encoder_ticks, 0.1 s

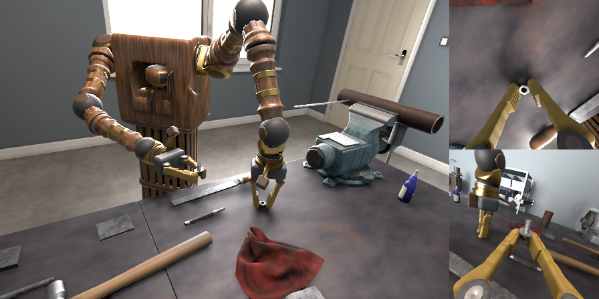R joints 61 -12 88 62 104 -15 -43, 485 324 99, 40 92 2, 92 -40 2, 15. L joints 128 24 -23 93 9 -31 151, 424 495 16, 0 0 -100, 21 -98 0, 16. Torso joints 344. Camera 1008 523 457, -87 -22 -45, -27 96 6
2747,1915,3049,2751,3236,1881,1562,15,3507,2325,1785,3104,2154,1692,3771,16,344

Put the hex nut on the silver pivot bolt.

2747,1915,3049,2751,3237,1881,1562,0,3544,2310,1766,3117,2153,1668,3772,10,344
